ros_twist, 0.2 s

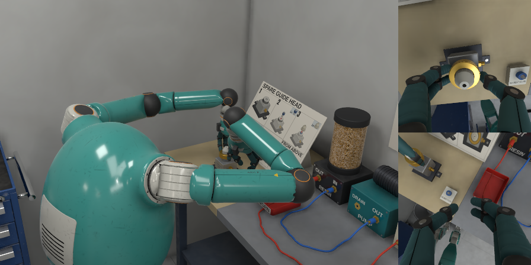R 433 -139 1032, 41 10 -91, 24 -97 0, 22, tips 0 -20 145, 12 19 146, -12 19 146. L 562 64 943, 0 0 -100, -47 -88 0, 48, tips 0 34 145, 12 -31 147, -12 -32 147. Base. Camera -679 -1024 1868, 63 63 -45, 71 -70 1

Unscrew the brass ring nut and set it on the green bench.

right_twist: {linear: {x: 0.000, y: 0.000, z: 0.000}, angular: {x: 0.00, y: 0.00, z: 0.00}}
right_gripper: {position: 0.023}
right_thumb: {thumb_x: 0.000, thumb_y: 0.000, thumb_z: 0.000}
right_index: {index_x: 0.000, index_y: 0.000, index_z: 0.000}
right_middle: {middle_x: 0.000, middle_y: 0.000, middle_z: 0.000}
left_twist: {linear: {x: 0.000, y: 0.000, z: 0.000}, angular: {x: -0.02, y: -0.01, z: 1.85}}
left_gripper: {position: 0.033}
left_thumb: {thumb_x: 0.000, thumb_y: 0.000, thumb_z: 0.000}
left_index: {index_x: 0.000, index_y: 0.000, index_z: 0.000}
left_middle: {middle_x: 0.000, middle_y: 0.000, middle_z: 0.000}
cmd_vel: {linear: {x: 0.000, y: 0.000}, angular: {z: 0.00}}
